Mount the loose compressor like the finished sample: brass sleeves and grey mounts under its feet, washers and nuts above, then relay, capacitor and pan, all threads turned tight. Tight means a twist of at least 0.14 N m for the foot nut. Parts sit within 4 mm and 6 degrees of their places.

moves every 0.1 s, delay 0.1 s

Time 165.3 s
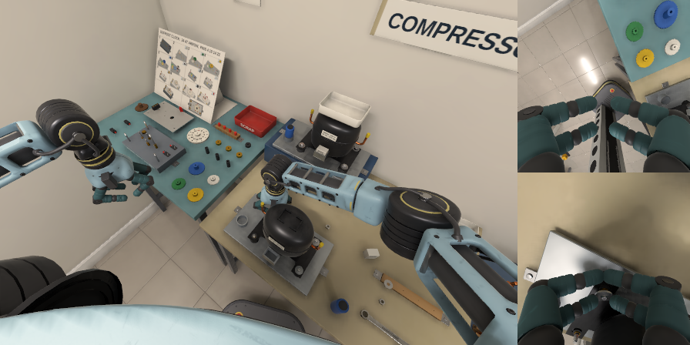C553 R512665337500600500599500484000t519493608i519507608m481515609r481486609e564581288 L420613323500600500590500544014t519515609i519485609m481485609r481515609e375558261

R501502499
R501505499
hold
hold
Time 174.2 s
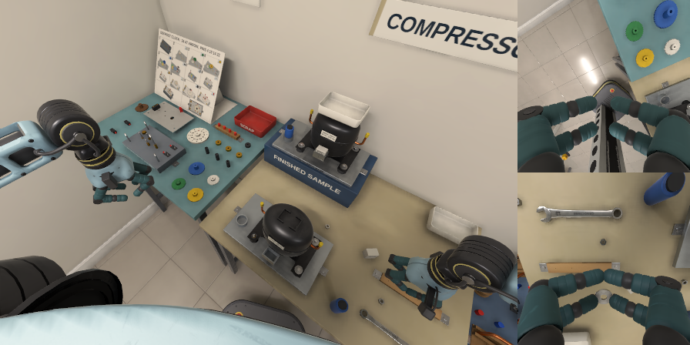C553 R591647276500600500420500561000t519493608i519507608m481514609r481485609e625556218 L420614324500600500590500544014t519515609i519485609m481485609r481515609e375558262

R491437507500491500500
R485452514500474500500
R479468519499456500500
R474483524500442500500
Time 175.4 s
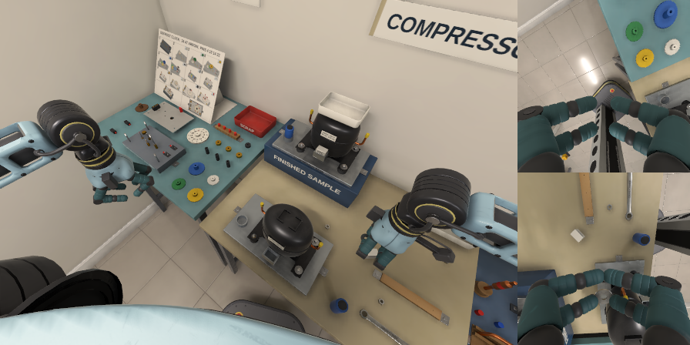C553 R563622293500600500441500419000t519493608i519507608m481514609r481485609e623567242 L420614323500600500590500544014t519515609i519485609m481485609r481515609e375558262

R451500510500432500500
R451500510500433500500
R451500510501433500500
R451499510501433501500
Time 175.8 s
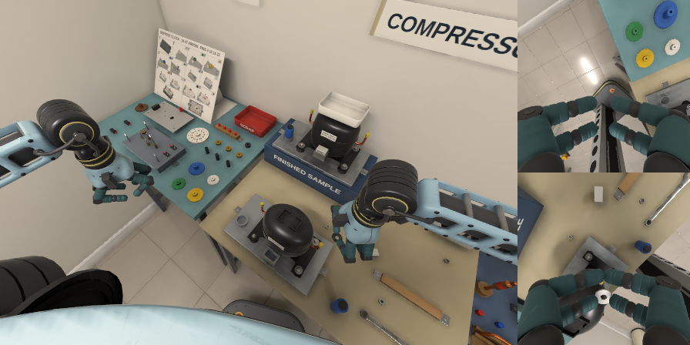C553 R550622297500600499502499400000t519493608i519507608m481514609r481485609e615571258 L420613323500600500590500544014t519515609i519485609m481485609r481515609e375558262

R451499510501432501500
R451499510500432501500
R451499510500432500500
R451499510500432500500
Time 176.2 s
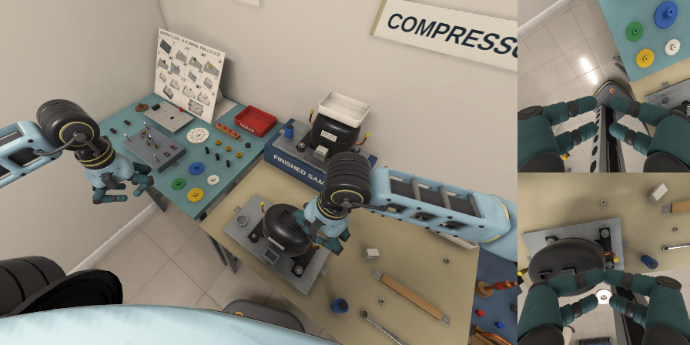C553 R532622301500600500576499435000t519493608i519507608m481514609r481485609e605572272 L420613323500600500590500544014t519515609i519485609m481485609r481515609e375558262

R451499510501432501500
R451499511501433501500
R451500510500433501500
R452499511500433501500
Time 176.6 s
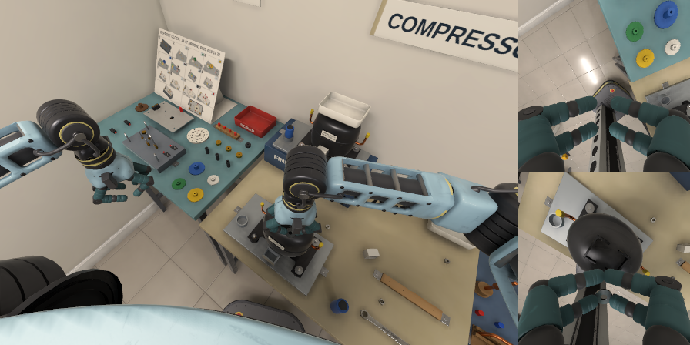C553 R516622305501600500600499503000t519493608i519507608m481514609r481485609e591571283 L420614323500600500590500544014t519515609i519485609m481485609r481515609e375558262

R452499510500432501500
R452499511501432501500
R453501510501432501500
R456504510500433501500
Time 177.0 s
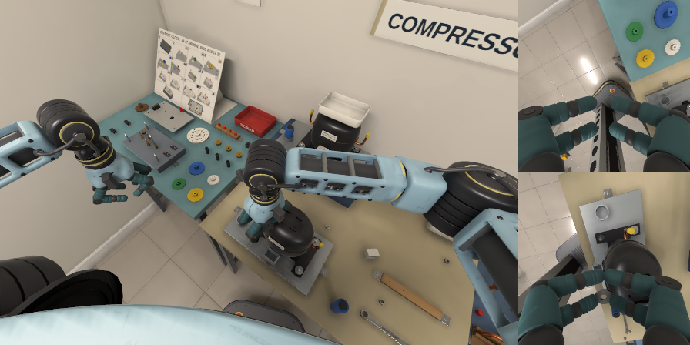C553 R501622308501600500571500570000t519493608i519507608m481514609r481485609e577567291 L420614323500600500590500544014t519515609i519485609m481485609r481515609e375558262

R462511508500436501500
R469527507500452501500
R477545505501471501500
R486559503501486501500
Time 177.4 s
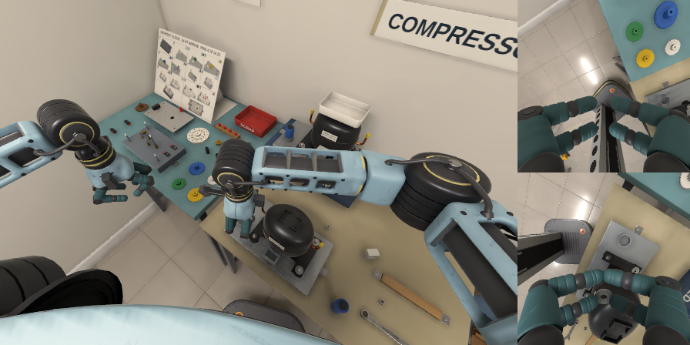C553 R489627311501600499515501599000t519493608i519507608m481514609r481485609e564566294 L420614323500600500590500544014t519515609i519485609m481485609r481515609e375558262

R496566502
R508568502
R517566502
R518556502
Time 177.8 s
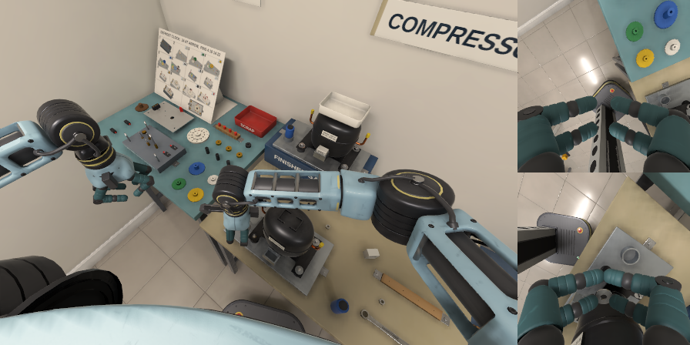C553 R487648313501600500507500600000t519493608i519507608m481514609r481485609e558573292 L420614323500600500590500544014t519515609i519485609m481485609r481515609e375558262

R515544501
R509527500
hold
hold
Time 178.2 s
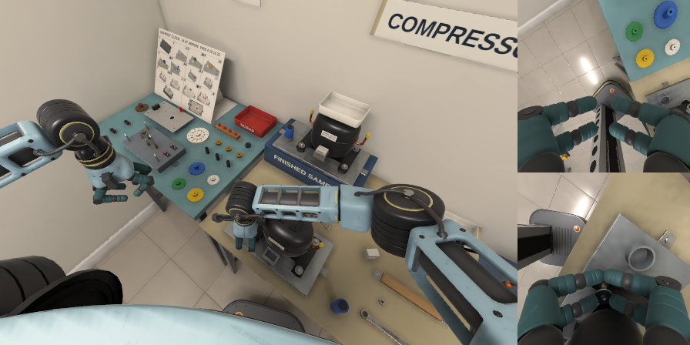C553 R491661313500600500507500600000t519493608i519507608m481514609r481485609e559580289 L420613323500600500590500544014t519515609i519485609m481485609r481515609e375558262

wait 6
R501499498
hold
hold
hold
R502503500
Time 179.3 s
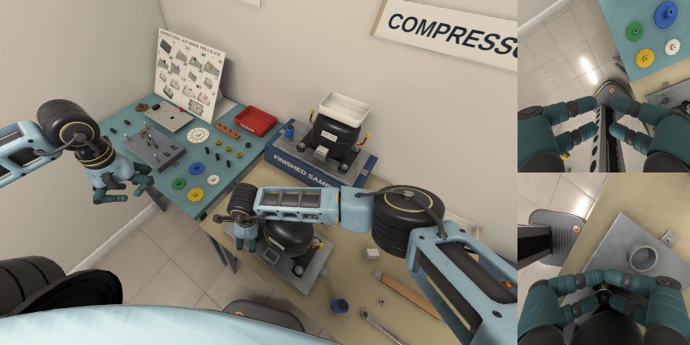C553 R491662313500600500507500600000t519493608i519507608m481514609r481485609e559580289 L420614323500600500590500544014t519515609i519485609m481485609r481515609e375558262

R502506500
R502509500
R501508500
R500506499
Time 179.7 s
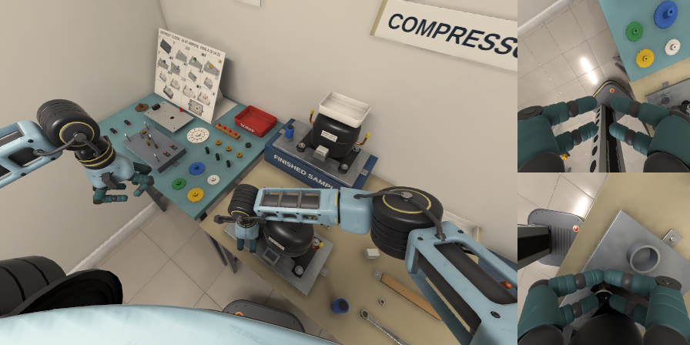C553 R492664313500600500507500600000t519493608i519507608m481514609r481485609e559581289 L420614323500600500590500544014t519515609i519485609m481485609r481515609e375558262

hold
R501501499
hold
Rm500497498
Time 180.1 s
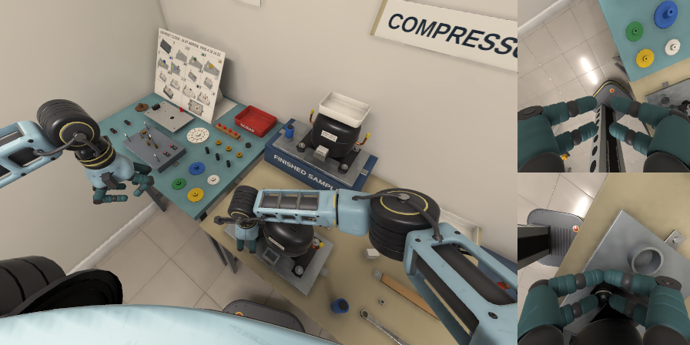C553 R491665313500600500507500600000t519493608i519507608m481514609r481485609e558581288 L420614323500600500590500544014t519515609i519485609m481485609r481515609e375558262

Rr500503499
R501500499
R501502499
R501505499
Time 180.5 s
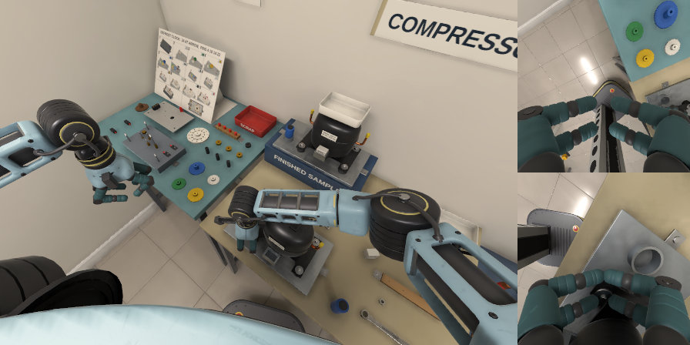C553 R492665313500600500507500600000t519493608i519507608m481513609r481486609e558581288 L420614323500600500590500544014t519515609i519485609m481485609r481515609e375558262

R501505499m500497499r500503498
hold
hold
hold
